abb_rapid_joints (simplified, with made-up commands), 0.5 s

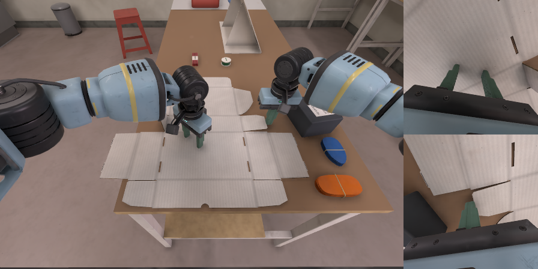R joints 108 30 -83 67 79 -86 37, 633 -233 26, 1 0 -100, 1 100 0, 0. L joints 114 11 -97 74 -94 80 -161, 563 27 15, 0 0 -100, 71 71 0, 50. Torso joints 351. Base. Head 0 52. Camera 207 0 485, 62 0 -78, 0 -100 0
T_ROB_R: MoveAbsJ [108.1,30.0,-82.9,67.0,79.4,-86.0,37.4], v10, fine, tool0;
T_ROB_R: g_MoveTo 0.0;
T_ROB_L: MoveAbsJ [114.1,10.8,-97.3,73.9,-94.3,79.6,-161.0], v10, fine, tool0;
T_ROB_L: g_MoveTo 50.0;
Set_torso [351.1];
Set_base [0.0,0.0,0.0];
Set_head [-0.1,51.6];

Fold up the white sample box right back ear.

T_ROB_R: MoveAbsJ [112.7,26.2,-81.9,67.9,81.6,-90.7,41.7], v150, fine, tool0;
T_ROB_R: g_MoveTo 0.4;
T_ROB_L: MoveAbsJ [113.3,10.6,-97.8,73.3,-94.7,78.8,-161.4], v10, fine, tool0;
Set_base [0.0,-0.1,0.0];
Set_head [-0.1,51.7];
